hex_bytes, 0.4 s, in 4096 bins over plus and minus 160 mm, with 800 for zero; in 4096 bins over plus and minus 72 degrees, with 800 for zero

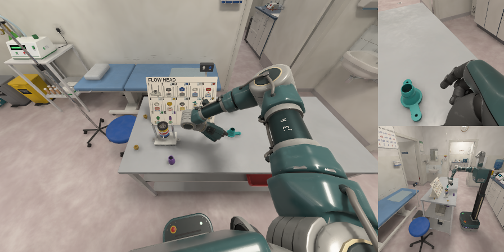R 167 559 409, 41 76 51, 77 0 -63, 44, tips 15 7 125, 15 87 126, 6 44 74, -10 40 66, -22 39 60. Base. Head -10 52. Camera 1516, 0 79 62, 100 0 0

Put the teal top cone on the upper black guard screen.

87EAC7A3299C8ED67D88A800800800800800800800800800800800800800800800800800800800800
